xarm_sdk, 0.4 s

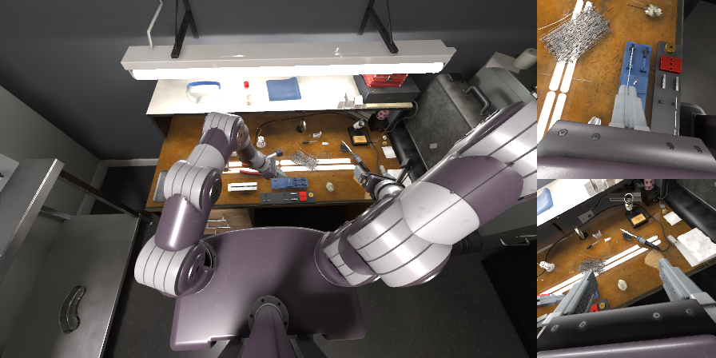R 325 -376 279, 77 -19 -61, -30 -95 -9, 94. L 457 -90 65, -1 -64 -77, -100 1 0, 0. Base. Camera 7 -5 867, 47 -2 -88, -5 -100 0
right.set_servo_cartesian([324.7, -375.6, 278.6, -172.0, -51.6, -23.9])
right.set_gripper_position(850)
left.set_servo_cartesian([456.8, -90.4, 64.5, 179.8, -40.0, -90.4])
left.set_gripper_position(1)
base.move(0.0, 0.0, 0.0)

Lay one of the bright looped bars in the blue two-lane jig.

right.set_servo_cartesian([324.8, -375.6, 278.5, -172.0, -51.6, -23.8])
left.set_servo_cartesian([456.7, -94.7, 48.3, 179.8, -39.9, -90.8])
left.set_gripper_position(0)
base.move(-0.1, 0.0, 0.0)
